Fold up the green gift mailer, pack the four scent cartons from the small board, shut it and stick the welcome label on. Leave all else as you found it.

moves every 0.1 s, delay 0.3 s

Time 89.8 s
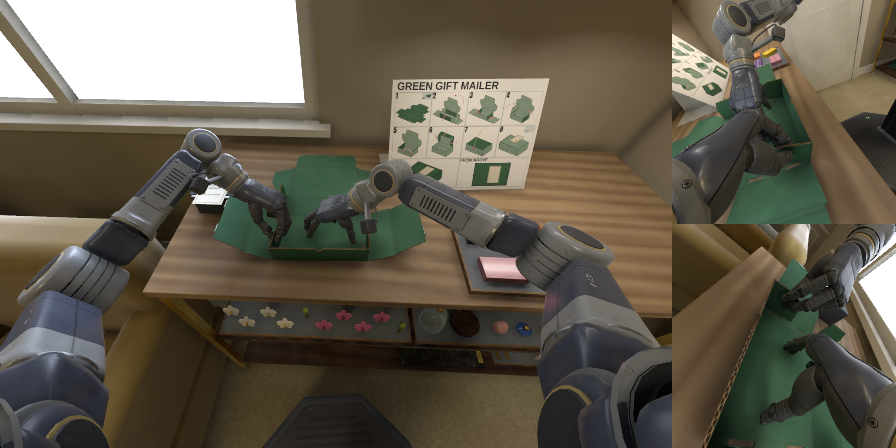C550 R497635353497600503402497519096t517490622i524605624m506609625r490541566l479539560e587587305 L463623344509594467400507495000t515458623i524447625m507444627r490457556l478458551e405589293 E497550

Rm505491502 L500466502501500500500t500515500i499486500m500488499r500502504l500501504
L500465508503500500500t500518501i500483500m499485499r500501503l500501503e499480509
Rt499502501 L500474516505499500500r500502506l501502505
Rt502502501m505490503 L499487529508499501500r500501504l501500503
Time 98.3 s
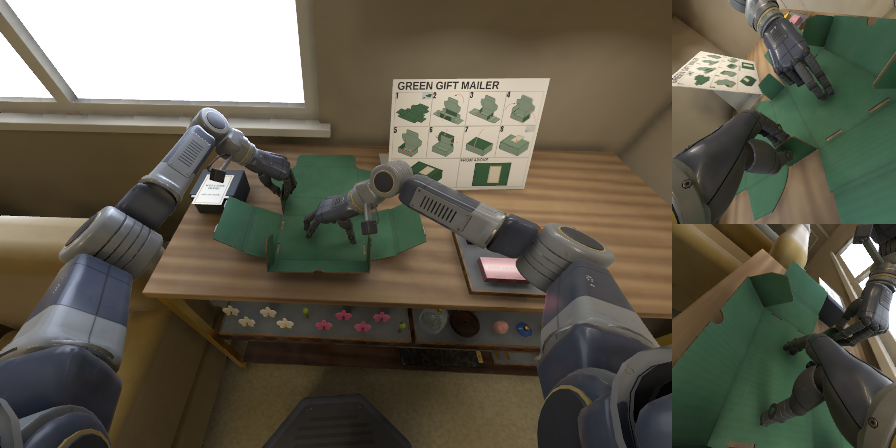C550 R497635352496600503402496518096t517489622i524605624m506606625r490541566l479539560e587587304 L462625381506599514400506500000t515457624i524446625m507446624r490459557l479460552e418580303 E497550

L501494483509500499500
Rt503504501 L501495481509500499500
Rt502504501 L502496479510500499500
L503499478511500499500
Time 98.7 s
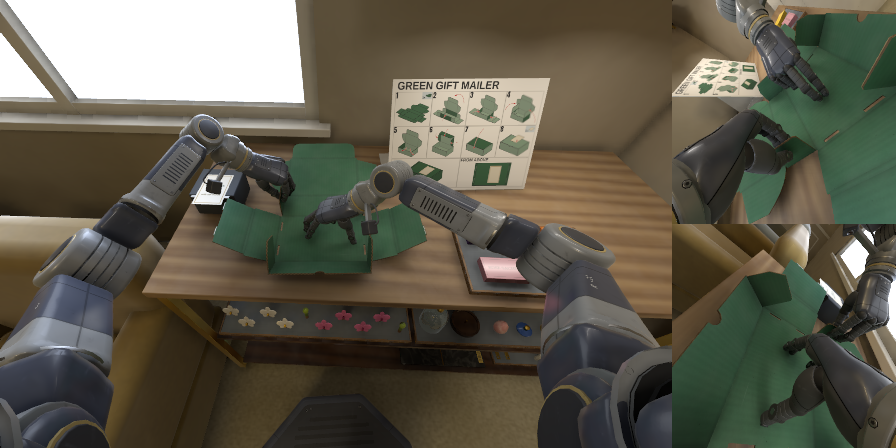C550 R496635351496600502402496518096t516488622i524605624m508606625r490541566l479539560e588587304 L462624377506597523400506500000t515458624i524446625m507446624r490458557l478459551e409585296 E497550

Rt500505502m497488503 L503502477511500499500
Rt498505502m495489503 L502507477510500500500e488519471
Rt503505502m494489503 L502511477509500500500m498519489r500499500
Rt503505502m495489503 L502514480508500500500
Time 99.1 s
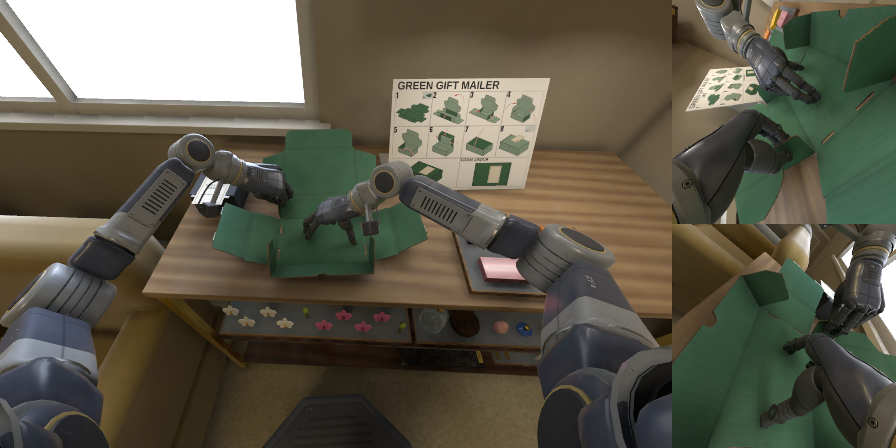C550 R496635351496600502401495516096t516487621i524605624m511605625r490541566l479539560e588587303 L462622370506591541400506500000t515458624i524446625m507447624r490458556l478458551e401593286 E497550

Rt501505502m495490503 L502516484506501500500
Rt504504502m495490503 L503518488503501500500
Rt504504501m494490502 L503521491502500500500
Rt503505501m494490502 L504523494500501501500
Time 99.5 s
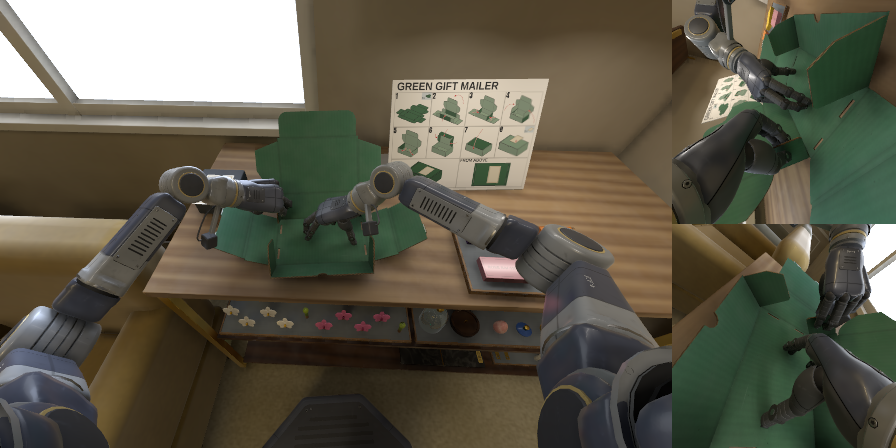C550 R496635351496600502401496516096t515487622i524605624m510605625r490541566l479539560e587588304 L462624364505582557400507499000t512457624i524446625m506446624r490457556l478458551e397601274 E497550

Rt504504501m494490502 L505524498
Rt505504501m494491503 L504522502
Rt504504501 L502519504
Rt502504501
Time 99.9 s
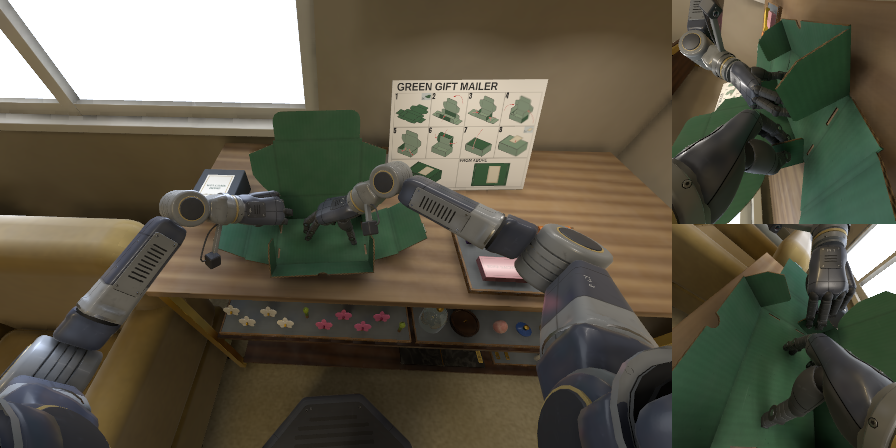C550 R496635352496600502401496516096t515487622i524605624m508605625r490541566l479539560e587588305 L463627361506577564400507500000t512457623i524446625m505446624r490457556l478458551e398607268 E497550

Rt504504501
Rm495491502
R502502502t501513504i500489501m499490500
R499481500498504495500t500516503i500486501m500488500
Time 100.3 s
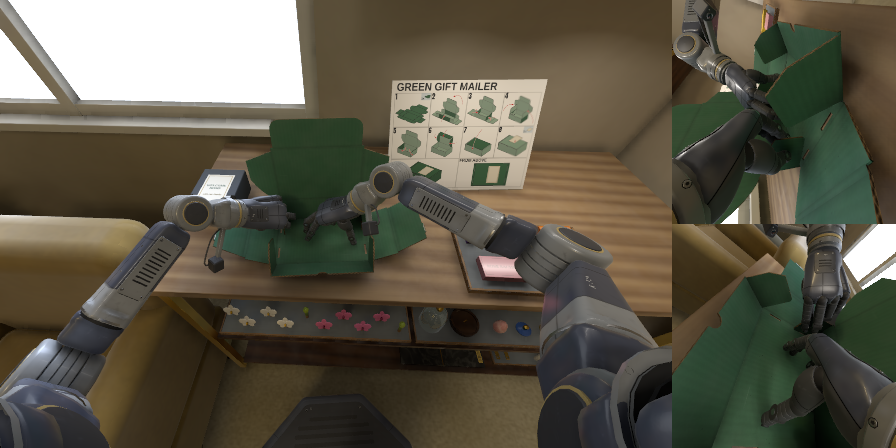C550 R496635352496600502401496515096t515488622i524605624m506605625r490541566l479539560e587588306 L464628360506577564400507500000t513457623i524444626m505446624r490457556l478458551e398609267 E497550

R493463496499504497500i500487500m502489500
R490456488502503499500t499506500i500489500m501489500e503475508
R487467476507503501500t500505500i500488500m500488500e507482502
R484485464512502503500t500508500i500495500m500488500e512495494
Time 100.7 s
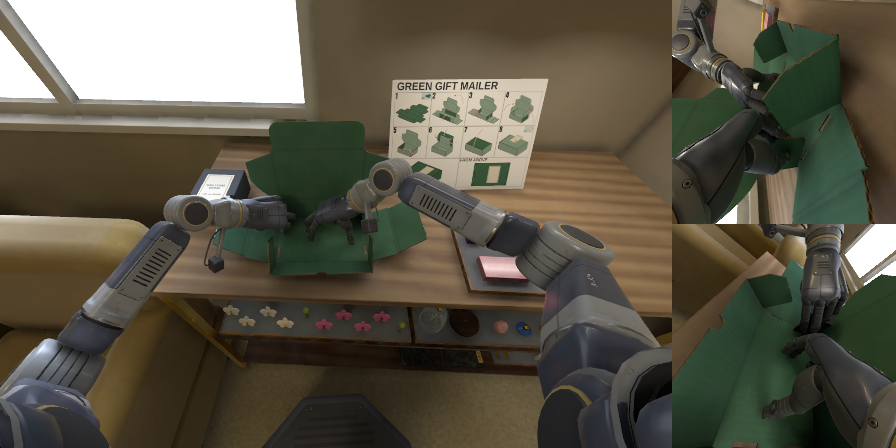C550 R497632350499600501402498518082t516499625i524595626m505597626r490541566l479539560e587585306 L464629360506577563400507500000t513456623i524444626m505446624r490457556l478458551e398608266 E497550

R481497456515501505500t500509500i500495500m500495500e511506491
R479502451517501506500t500505500i500496500m500497499
R479504450517500506500t502523496i499485498m500487497r500500498l500500498
R479505451517500506500t500499500i500499500m500499500r500499500l501500500
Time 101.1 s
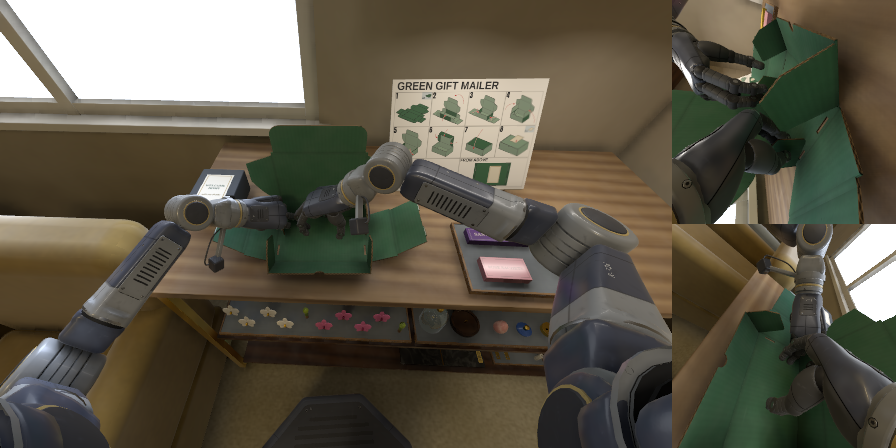C550 R491618341497599511402495521059t515508625i524582625m506583626r490541566l479539560e590579306 L464630360506577563400507500000t513456623i524444626m505446624r490457556l478458551e399608266 E497550

R483511461514501506500t500496500r500500501l500500501
R489521477509501504500l500500501
R496526493505500501500
R499524504i500501500
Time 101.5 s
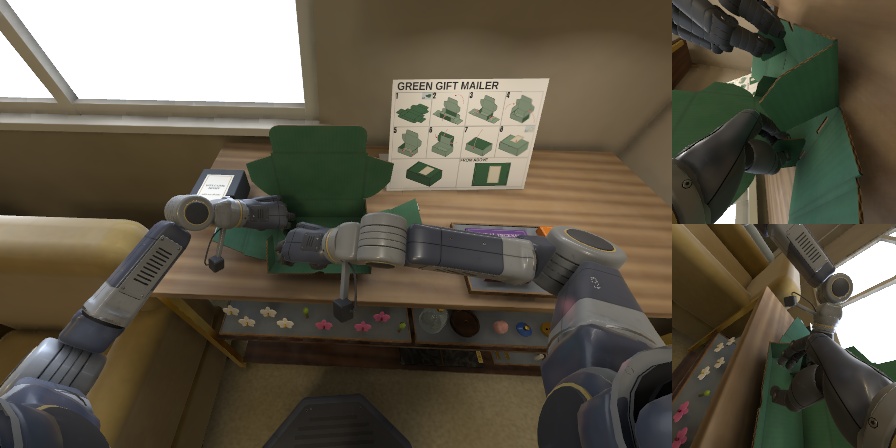C550 R483619323490594533403483519035t516523624i523572625m506574624r490541565l479539559e590589302 L464630360506577563400507500000t513456623i524444626m505446624r490457556l478458551e399608266 E497550

R500515513
R502505523
R503500531e503484510 L501510499499500502500
R504500534m498506504e502483511 L502511497502501503500
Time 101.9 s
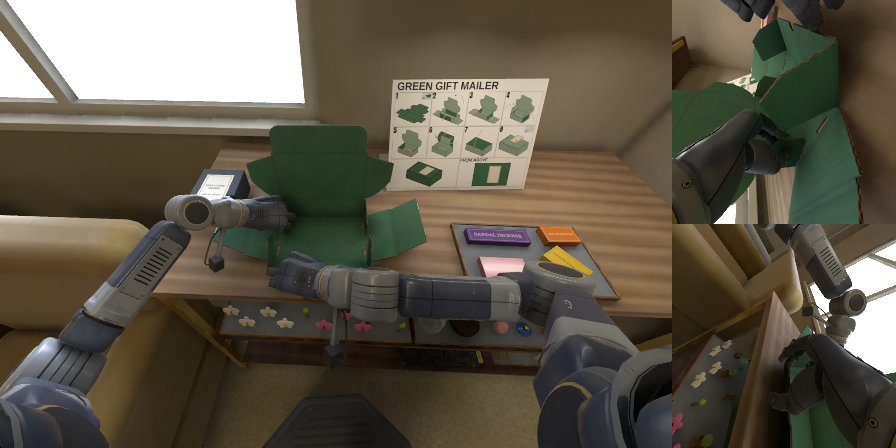C550 R478628315486589544404476517050t515514625i524579626m506579625r490540566l479539560e588600296 L464630360506577563400507501000t513456623i524444626m505446624r490457556l478458551e399608266 E497550

R505503535m498509506e501485510 L503511495505501505500
R506507535m498510507e500488509 L503511494507501507500
R506511531m498511508e499491507 L504511494508501507500
R506516522m499511509e498496504 L503511494508502506500
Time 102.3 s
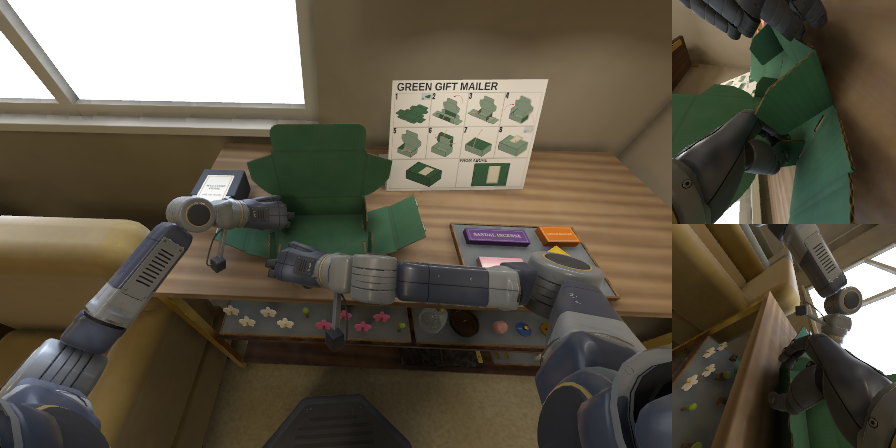C550 R477626321482588544405473514047t515514624i524579626m507572620r490540566l479539560e589596299 L463630362504575566400505500000t512457623i524445626m505446624r490457556l478458551e399609266 E497550

Rm500511509e497500502 L503511494507502505500
Rm500510510 L503511494507502505500
L502511495507502505500
R498509506m501503504 L502511495508502505500
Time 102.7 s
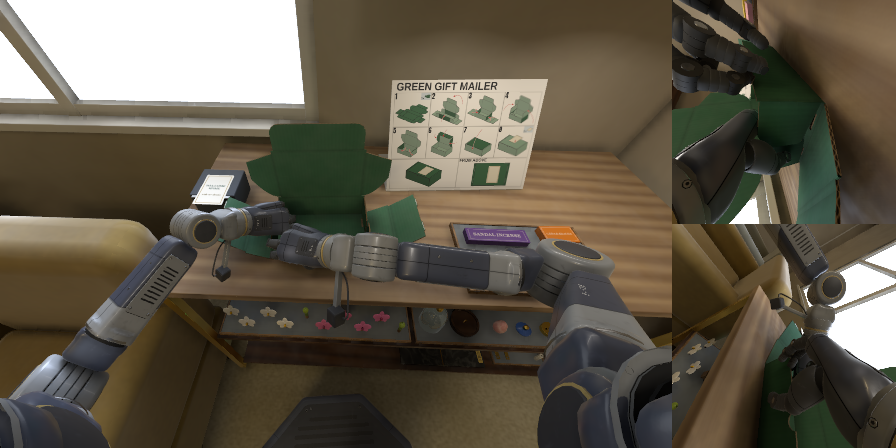C550 R477623329481586547405471514049t515514625i524579626m504577620r490540566l479539560e589592301 L463630362498563577400497499000t512457624i524445626m505447624r490457556l478458551e400613261 E497550

Rm502502501 L502511495506502505500
Rm501501500
Rm500500499
Rm499498498 L501511496502501502500
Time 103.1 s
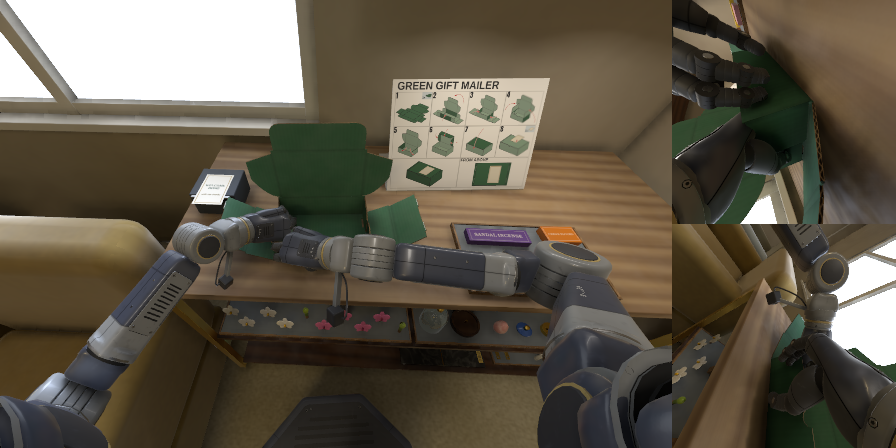C550 R478627329484588544405475516052t515514624i524579626m506583629r490540566l479539560e589592300 L464630360496552585400493500000t512458624i524445625m505447624r490457556l478458551e402616254 E497550

Rm499498498
R501499502m499497497
R507494498499501501500m499497498
R518485491497500503500m499497498
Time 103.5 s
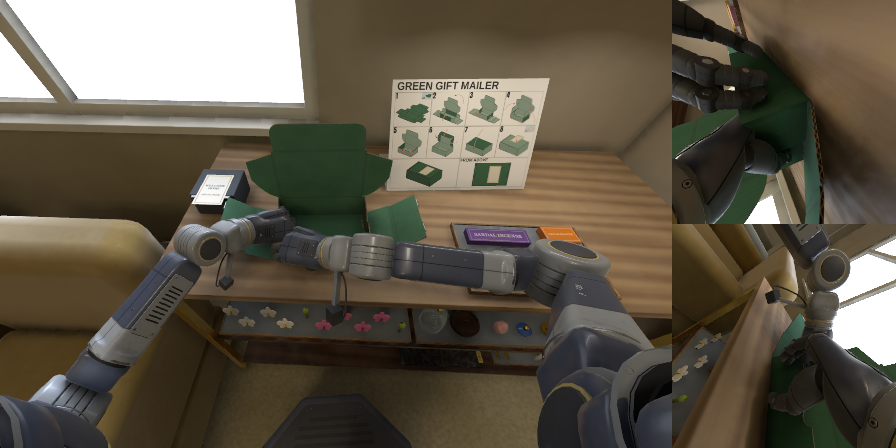C550 R478628329485589544404476516053t515514624i524579626m507584628r490540566l479539560e589592301 L463630360495551586400491500000t513458624i524445625m505448624r490457556l478458551e402616255 E497550

R530479488495500505500
R541476490492500507500m500499500e547469474
R544478492491500508500e549455470
R541482495491499508500e542446470
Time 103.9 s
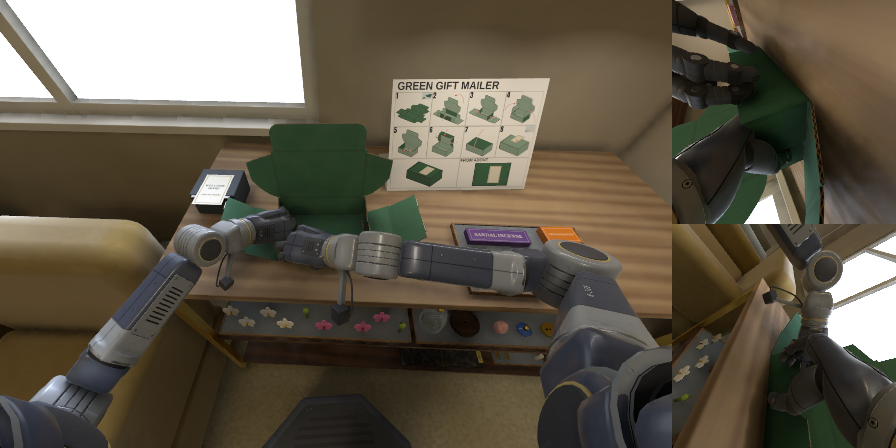C550 R482625328484589542405474517051t515514624i524579626m506580625r490540566l479539560e593590298 L464630360495551586400491499000t513458624i524445625m505448624r490457556l478458551e402616254 E497550

R537484498492499507500e533443471
R535486503494501506500e525463468
R534489508495502504500e519495465
R534490510495501504500e514520463
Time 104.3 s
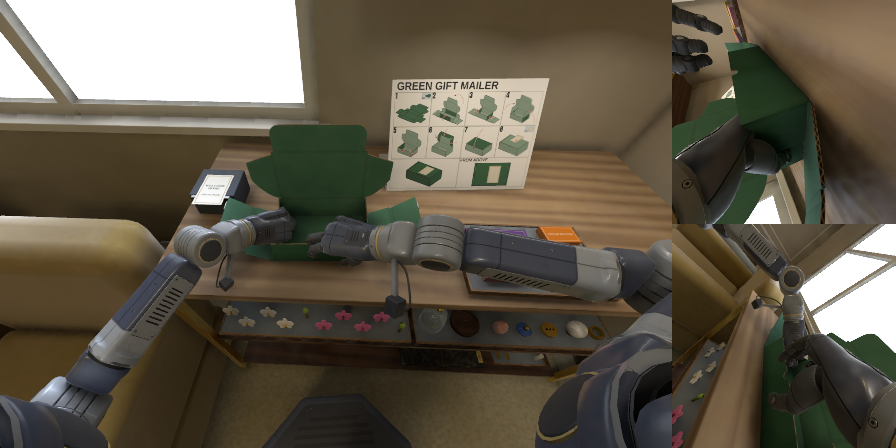C550 R499616324473591531408466520050t515514624i524579626m506579625r490540566l479539560e612573286 L463630360495551586400490500000t513458624i524446625m505448624r490457556l478458551e402616254 E497550

R539491513496501505500e510532460
R545491517496501505500e506529464
R548490519496502505500
R548491520496502505500
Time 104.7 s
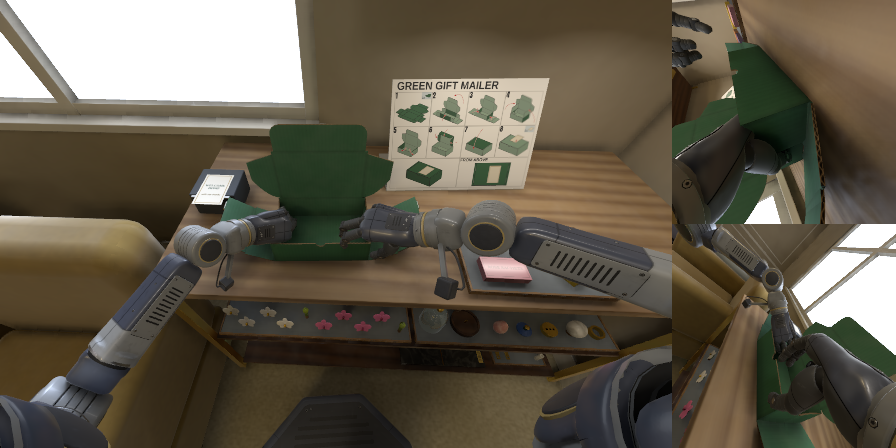C550 R514610327467591525411461525050t515514624i524579626m506579625r490540566l479539560e621568271 L464630360495551586400490500000t513458624i524446625m505448624r490457556l478458551e402616254 E497550

R548494520496502504500e499512487
R547498521497502504500e499507494
R544505521498503503500e498509498 Le500501496
R541513521499503503500e496511501
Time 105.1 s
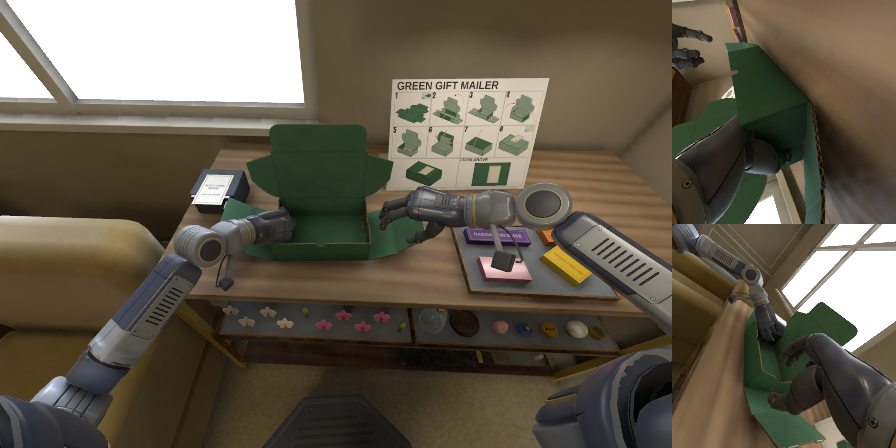C550 R535606335460589521416455530050t515514624i524579626m506579625r490540566l479539560e623580258 L463630360495551586400490500000t513458624i524446625m505448624r490457556l478458551e402616254 E497550

R538521521500503502500e495512503
R535524520500503501500e494513506
R521516512500502501500e496508505
R506506504
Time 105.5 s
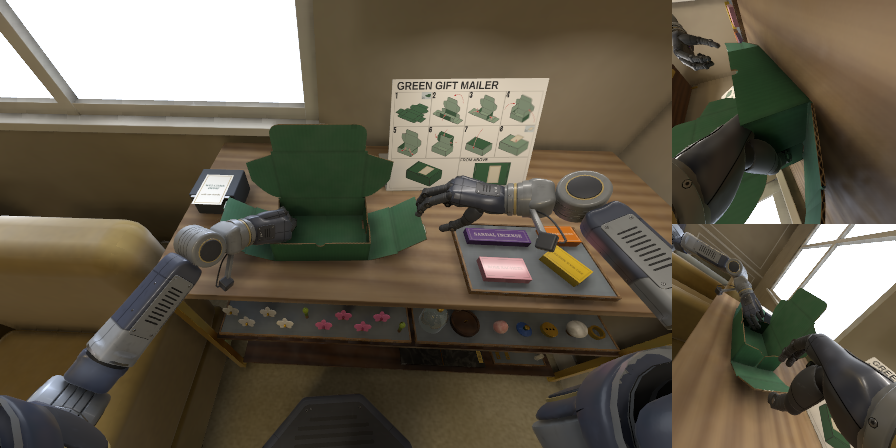C550 R554608344455587520420451534050t515514624i524579626m506579625r490540566l479539560e622584256 L463630360495551586400490500000t513458624i524446625m505448624r490457556l478458551e401616255 E497550

hold
hold
R499499500
R499502500
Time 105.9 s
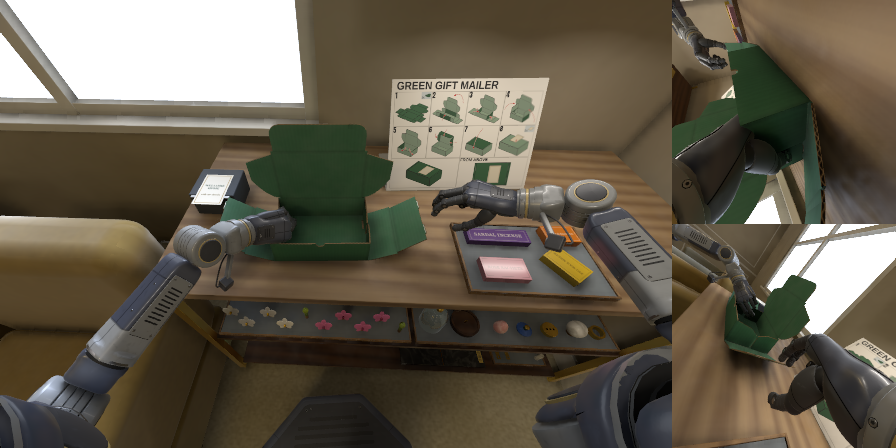C550 R564615350454586521422449536050t515514624i524579626m506579625r490540566l479539560e620588257 L463630360495551586400490500000t513458624i524446625m505448624r490457556l478458551e401616254 E497550

R497515502502500504500
R494527504504499508500
R487522504504499508500
R480507502503498507500e491514503
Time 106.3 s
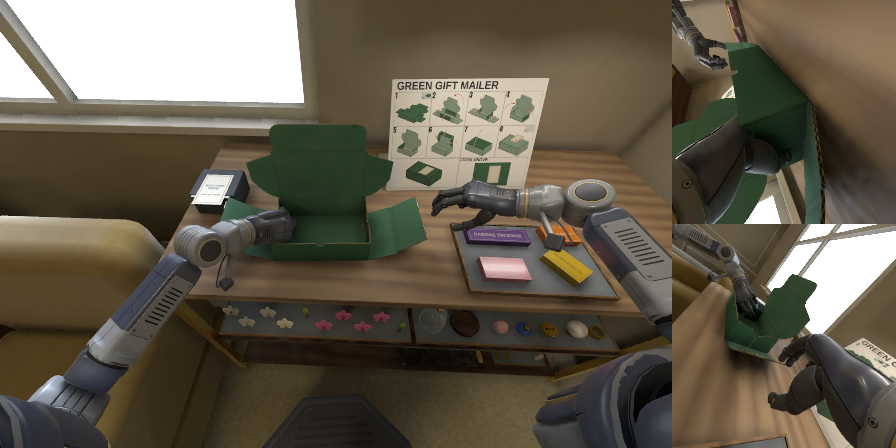C550 R564615350454586521422450536050t515514624i524579626m506579625r490540566l479539560e620588257 L463630360495551586400490500000t513458624i524446625m505448624r490457556l478458551e401616254 E497550

R479493501503497505500
R480484501502494504500
R475477502502490504500
R468476504501487504500e496492529
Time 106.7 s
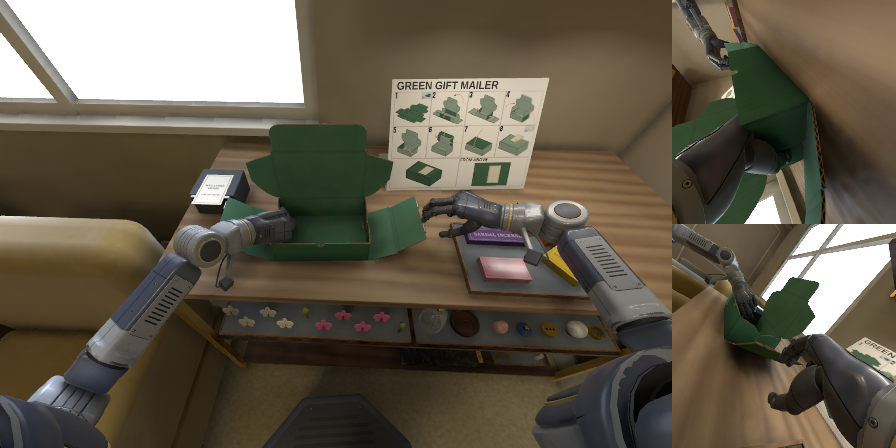C550 R559623352444579525428439532050t515514624i524579625m506579625r490540566l479539560e614598258 L463630360495551586400490500000t513458624i524446625m505448624r490457556l478458551e401616254 E497550

R462480505501485503500i500501500e493489536
R460486505500483501500e489488541
R462494505500482500500e483490543
R464501505500483500500e480492540
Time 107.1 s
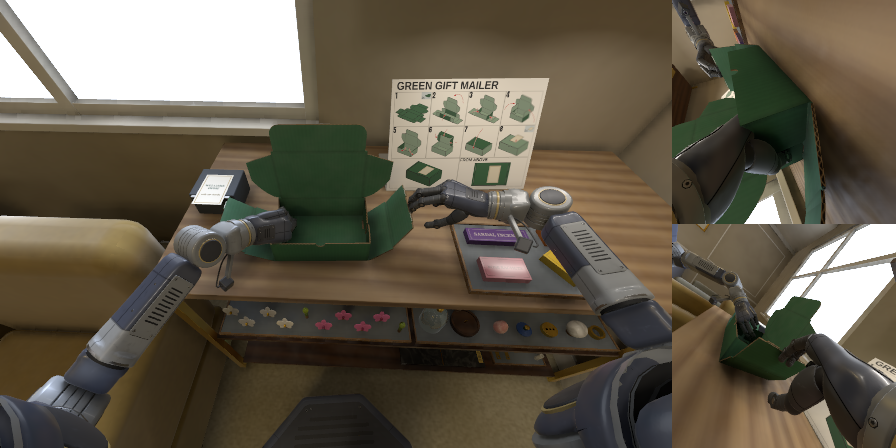C550 R548614352436575518428434521050t515514624i524579625m506579625r490540566l479539560e613596266 L463630360495551586400490500000t513458624i524446625m505448624r490457556l478458551e401616254 E497550

R468505503500489500500
R471507500
R474509499
R477511499i500501500
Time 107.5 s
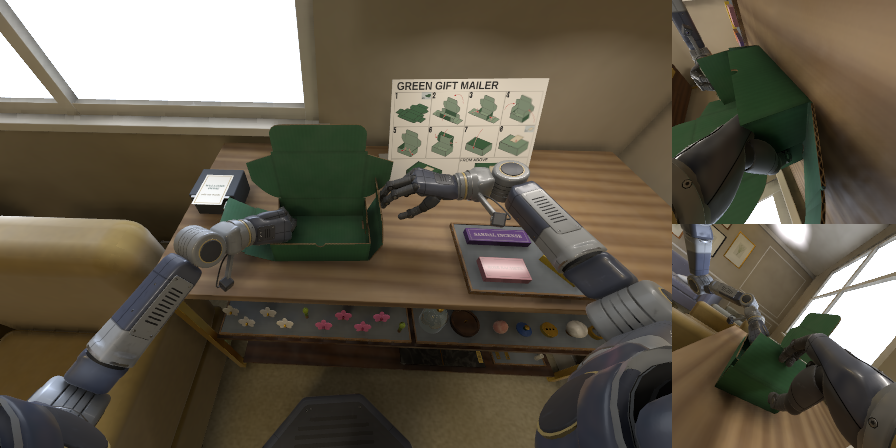C550 R531611354433574501426433501050t515514624i524579625m506579625r490540566l479539560e606592284 L463630360495551586400490500000t513458624i524446625m505448624r490457556l478458551e401616254 E497550

R481512500
R485512501501500498500e495501504
R489509501501500492500m500502501e501490506
R493504500500501487500i500499500
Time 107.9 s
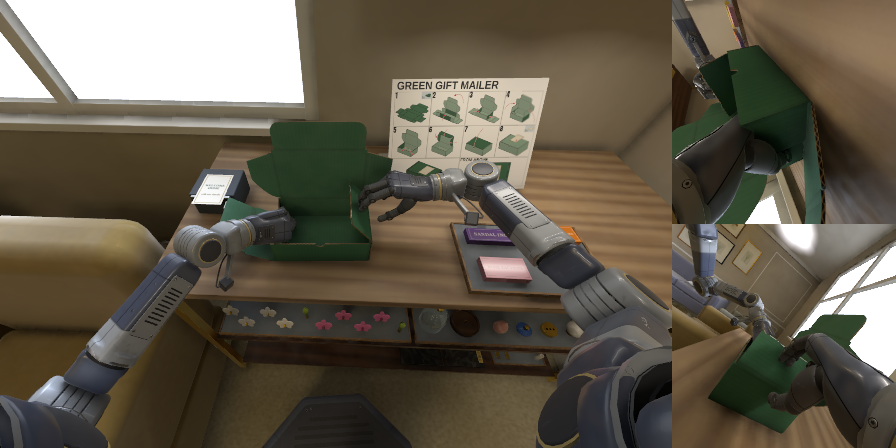C550 R521614354433574499426433499050t515514624i524579625m506579625r490540566l479539560e601594288 L463630360495551586400490499000t513458624i524446625m505448624r490457556l478458551e401616254 E497550

R494502500500501484500m500503501
R495501500500500484500
R496501500500500490500
hold
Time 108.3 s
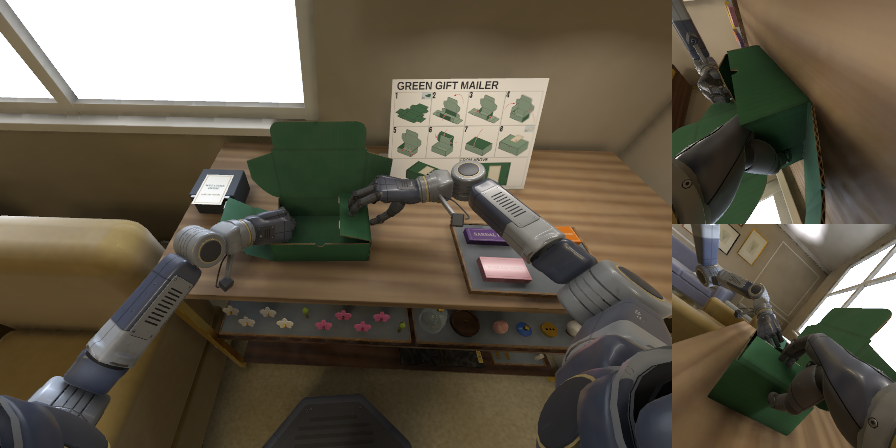C550 R516618354440580499420440499050t515514624i524580625m506578625r490540566l479539560e601591290 L463630360495551586400490499000t513458624i524446625m505448624r490457556l478458551e401616254 E497550

hold
hold
R502501499500500503500t500508500i500492500m500492501
R505501499500500506500t500512500i500488500m500489500
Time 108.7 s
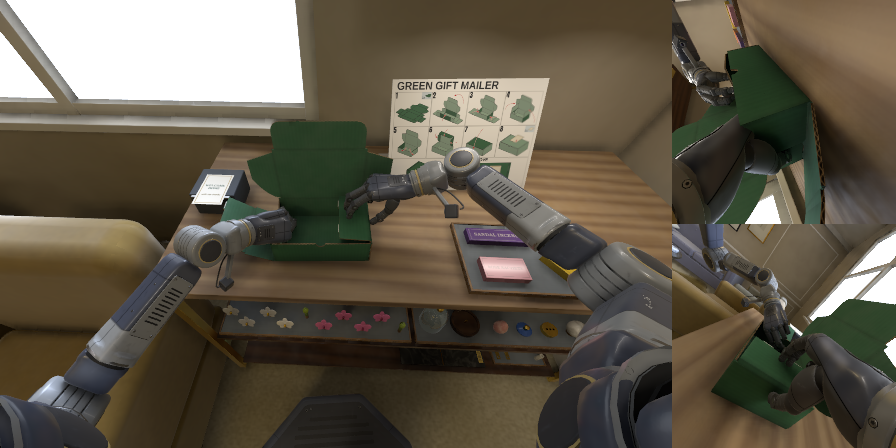C550 R515618354453588500412453499050t515514624i524579625m507580625r490540566l479539560e602585293 L463630360495551586400490499000t513459624i524446625m505448624r490457556l478458551e401616254 E497550

R506501500500500506500t500508500i500493500m500491500
R506502500500500506500t500505499i500500499m500499499r500500499l500500499
R505502500t500507498i500499499m500498498r500500498l500500498
R504502500t500508498i500496499m500495498r500500497e501498500
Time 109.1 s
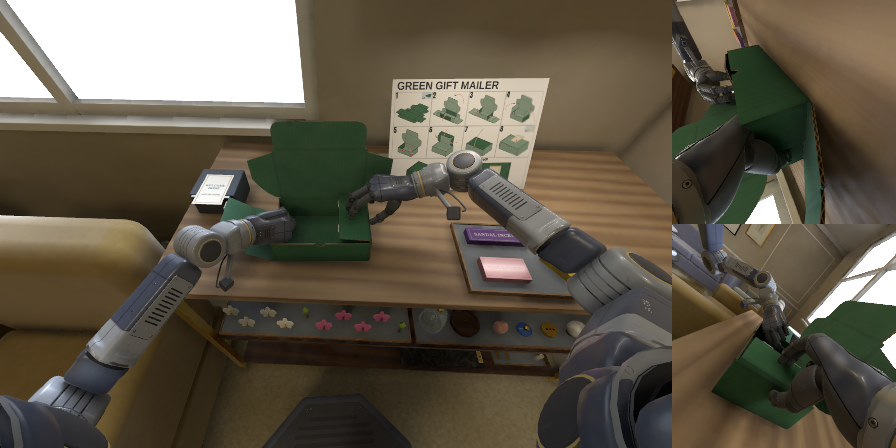C550 R516618354449586500414449499041t515518625i524573626m507576626r490540566l479539560e602588292 L464630360495551586400490499000t513458624i524446625m505448624r490457556l478458551e401616254 E497550

R501502500500500493500t500507499i499494500m500493499
R498502500500500485500t500503500m500495500l501501499
R496503500500500481500
R495504500500500481500
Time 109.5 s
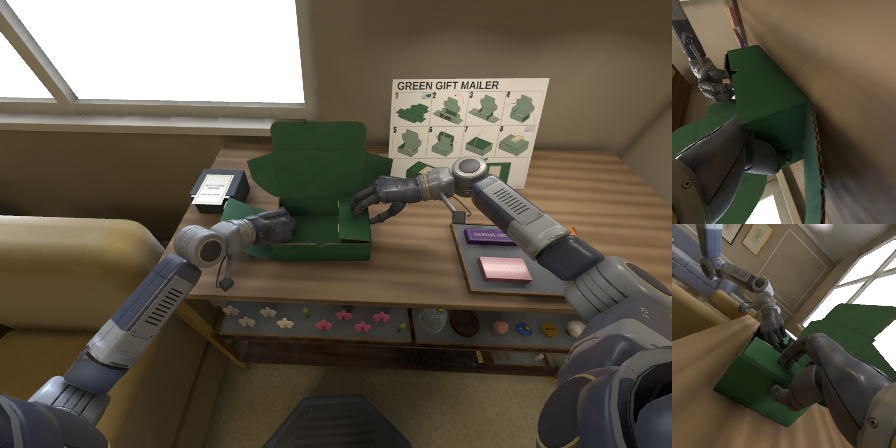C550 R518619354445583500417445499032t515526623i524572625m507574625r490540564l478539558e602590290 L463630360495551586400490499000t513459624i524446625m505448624r490457556l478458551e401616254 E497550

R495505500500500481500e496469516
R495506500500500481500e493467517
R496507500500500480500e489469517
R496509500500500480500e485469518
